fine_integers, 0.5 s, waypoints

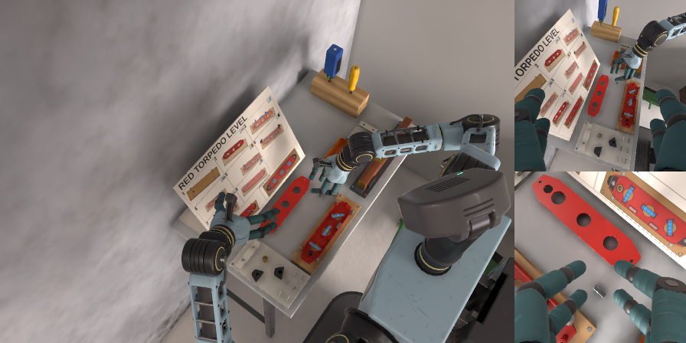R 409 -220 872, 34 31 -88, 67 -74 0, 29, tips 19 -22 131, 19 23 131, -19 23 131, -19 -23 131. L 435 82 1181, 17 -76 -63, -96 -28 9, 112, tips 19 66 131, 19 -66 131, -19 -66 131, -19 66 131. Base. Camera 114 412 2204, 31 -37 -88, -80 -60 -3
40880,-21957,87222,-26988,-10378,-6665,2863,1857,-2232,13080,1857,2251,13109,-1857,2284,13115,-1857,-2280,13132,43490,8200,118085,19610,-14053,8519,11170,1857,6612,13103,1857,-6616,13100,-1857,-6616,13100,-1857,6616,13100,0,0,0

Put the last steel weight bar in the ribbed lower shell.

40049,-21424,86385,-21634,-18152,-4675,2820,1857,-2234,13077,1857,2214,13100,-1857,2290,13138,-1857,-2272,13137,43490,8203,118083,19608,-14050,8512,11170,1857,6612,13103,1857,-6616,13100,-1857,-6616,13100,-1857,6616,13100,-8,21,1
